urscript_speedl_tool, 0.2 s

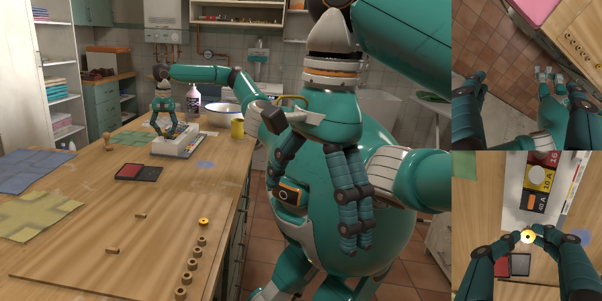R -229 381 1145, 1 100 0, 100 -1 6, 17, tips 0 -17 145, 12 16 146, -12 17 147. L 113 193 322, 0 100 0, -46 0 89, 126, tips 0 75 145, 12 -74 147, -12 -74 147. Base. Camera 485, 2 36 93, 100 -5 0

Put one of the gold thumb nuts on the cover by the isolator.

speedl(in_tool([0.001, -0.001, 0.006, 0.00, 0.00, 0.00]), a=5) # right
rq_move(252) # right
set_thumb([0.000, 0.000, 0.000]) # right
set_index([0.000, 0.000, 0.000]) # right
set_middle([0.000, 0.000, 0.000]) # right
speedl(in_tool([0.000, 0.000, 0.000, 0.00, 0.00, 0.00]), a=5) # left
rq_move(0) # left
set_thumb([0.000, 0.000, 0.000]) # left
set_index([0.000, 0.000, 0.000]) # left
set_middle([0.000, 0.000, 0.000]) # left
set_base([0.000, 0.000, 0.00])
